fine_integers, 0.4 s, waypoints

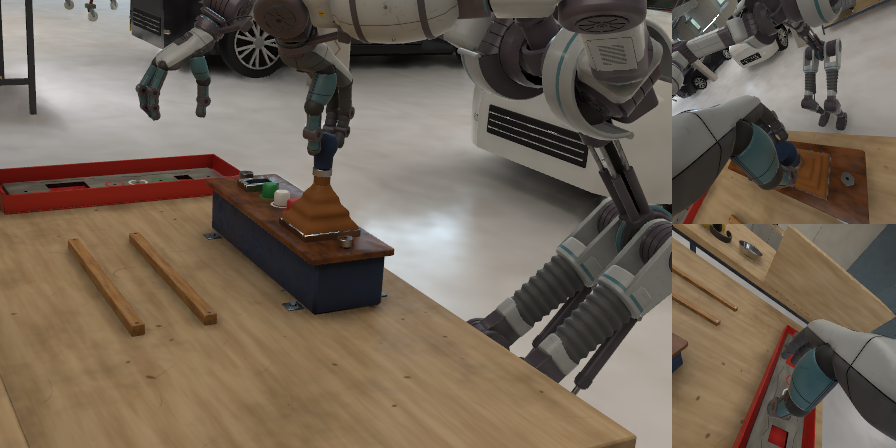R 816 -249 195, 1 0 -100, 98 19 1, 79, tips 21 8 153, 30 108 155, 5 108 155. L 655 270 255, 1 2 -100, 68 74 2, 52, tips 21 -22 153, 30 -94 155, 6 -94 155. Base. Camera 1107 1713 606, -30 -90 -31, -95 30 6
81581,-24950,19550,19942,24198,58,7938,2122,802,15335,3009,10778,15478,546,10784,15499,65525,26996,25492,-11383,-29270,-333,5235,2129,-2153,15306,3007,-9415,15460,566,-9442,15452,0,0,0

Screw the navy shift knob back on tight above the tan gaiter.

81550,-24914,19565,19938,24192,46,7938,2112,816,15337,3003,10762,15475,546,10765,15498,65407,26999,25525,1474,-31437,-136,5250,2173,-2158,15298,2997,-9441,15459,569,-9368,15445,-5,2,0
